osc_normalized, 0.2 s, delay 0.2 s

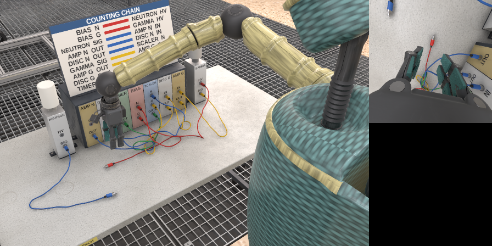R 766 137 118, 1 6 -100, 98 -20 0, 45. Camera -209 644 961, 61 -53 -59, -67 -74 -3

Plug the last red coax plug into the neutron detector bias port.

[0.002, 0.002, -0.005, 0.000, 0.000, 0.000, 0.20]
